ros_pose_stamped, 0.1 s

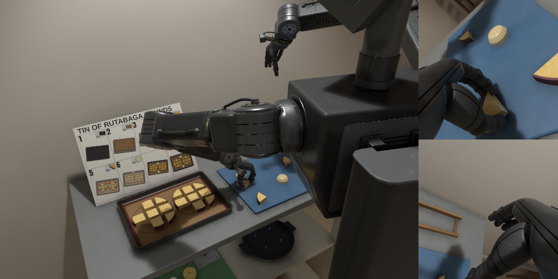R 568 22 430, 0 0 -100, 100 0 0, 81, tips 13 -10 103, 18 89 104, 3 90 105, -11 90 102, -24 88 86. L 457 139 34, 0 0 -100, -52 86 0, 29, tips 13 -19 104, 20 -59 105, 5 -63 105, -8 -34 51, -18 -34 46. Base. Camera -439 359 781, 85 -9 -51, -14 -99 -6
right_pose: {position: {x: 0.5680, y: 0.0216, z: 0.4296}, orientation: {x: -0.707, y: -0.707, z: 0.001, w: 0.000}}
right_gripper: {position: 0.0806}
right_thumb: {thumb_x: 0.0125, thumb_y: -0.0104, thumb_z: 0.1033}
right_index: {index_x: 0.0177, index_y: 0.0890, index_z: 0.1043}
right_middle: {middle_x: 0.0033, middle_y: 0.0896, middle_z: 0.1053}
right_ring: {ring_x: -0.0105, ring_y: 0.0899, ring_z: 0.1022}
right_little: {little_x: -0.0237, little_y: 0.0878, little_z: 0.0858}
left_pose: {position: {x: 0.4575, y: 0.1390, z: 0.0335}, orientation: {x: 0.268, y: -0.963, z: -0.001, w: 0.001}}
left_gripper: {position: 0.0291}
left_thumb: {thumb_x: 0.0132, thumb_y: -0.0190, thumb_z: 0.1041}
left_index: {index_x: 0.0201, index_y: -0.0585, index_z: 0.1048}
left_middle: {middle_x: 0.0054, middle_y: -0.0630, middle_z: 0.1053}
left_ring: {ring_x: -0.0084, ring_y: -0.0341, ring_z: 0.0508}
left_little: {little_x: -0.0178, little_y: -0.0337, little_z: 0.0458}
base: {forward: 0.0000, left: 0.0000, turn_left: 0.000}

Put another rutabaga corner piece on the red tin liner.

right_pose: {position: {x: 0.5678, y: 0.0217, z: 0.4297}, orientation: {x: -0.707, y: -0.707, z: 0.001, w: 0.001}}
left_pose: {position: {x: 0.4574, y: 0.1403, z: 0.0520}, orientation: {x: 0.268, y: -0.963, z: -0.001, w: 0.001}}
left_gripper: {position: 0.0141}
left_thumb: {thumb_x: 0.0132, thumb_y: -0.0296, thumb_z: 0.1021}
left_index: {index_x: 0.0196, index_y: -0.0560, index_z: 0.1044}
left_middle: {middle_x: 0.0054, middle_y: -0.0549, middle_z: 0.1030}
left_ring: {ring_x: -0.0084, ring_y: -0.0341, ring_z: 0.0490}
left_little: {little_x: -0.0177, little_y: -0.0338, little_z: 0.0440}
base: {forward: 0.0000, left: -0.0001, turn_left: 0.000}
